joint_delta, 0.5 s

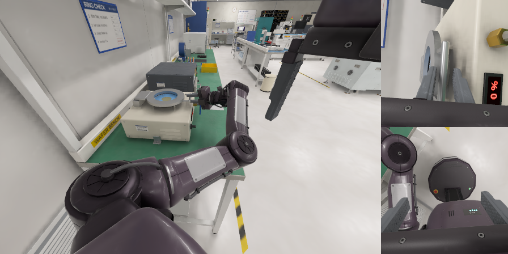R joints 161 3 -123 78 79 107 -47, 303 58 394, 0 0 -100, 0 -100 0, 110. L joints 78 -11 61 58 68 43 -119, 537 593 168, -32 92 -24, 18 -19 -97, 24. Torso joints 564. Camera 110 69 488, 50 61 -61, 77 -64 0

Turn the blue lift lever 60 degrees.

R500499500499499500499500 L500446530534477417556484
